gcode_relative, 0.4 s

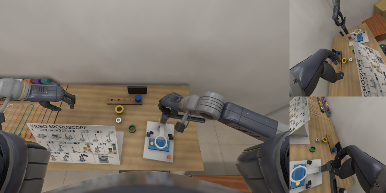R 334 -103 298, 1 0 -100, 69 73 1, 28, tips 14 25 124, 24 68 125, 6 68 125, -10 43 56, -22 42 50. L 323 331 371, 0 0 -100, -36 93 0, 34, tips 15 -22 124, 24 -71 126, 6 -71 125, -10 -40 66, -21 -39 60. Base. Head 0 60. Camera 98 1 854, 49 0 -87, 0 -100 0

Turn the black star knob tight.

T1 G91 G1 X-0.4 Y-0.6 Z-0.5 A0.0 B0.1 C-15.6 S12.6
T2 G91 G1 X0.3 Y0.1 Z-0.1 A0.0 B0.0 C0.0 S33.5
